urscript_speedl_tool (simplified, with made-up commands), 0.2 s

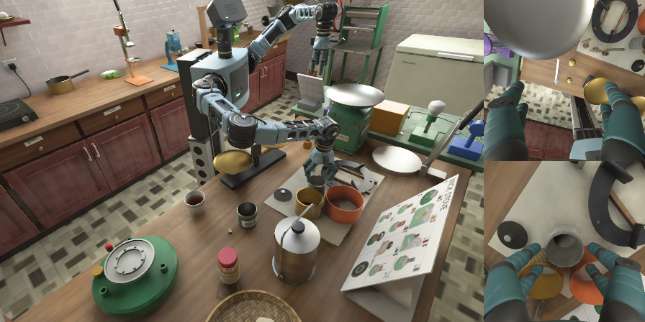R 273 692 780, -1 100 0, 100 1 4, 67, tips 18 -42 131, 19 41 131, -19 42 131, -19 -42 131. L 333 396 1195, 0 100 0, -39 0 -92, 112, tips 19 66 131, 19 -66 131, -19 -66 131, -19 66 131. Base. Camera 815, -3 61 79, 100 5 0

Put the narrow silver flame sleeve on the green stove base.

right: speedl(in_tool([0.000, 0.000, 0.000, 0.00, 0.00, 0.00]), a=5)
right: rq_move(101)
right: set_thumb([0.000, 0.000, 0.000])
right: set_index([0.000, 0.000, 0.000])
right: set_middle([0.000, 0.000, 0.000])
right: set_ring([0.000, 0.000, 0.000])
left: speedl(in_tool([0.000, 0.000, 0.000, 0.00, 0.00, 0.00]), a=5)
left: rq_move(0)
left: set_thumb([0.000, 0.000, 0.000])
left: set_index([0.000, 0.000, 0.000])
left: set_middle([0.000, 0.000, 0.000])
left: set_ring([0.000, 0.000, 0.000])
set_base([0.000, 0.000, 0.00])
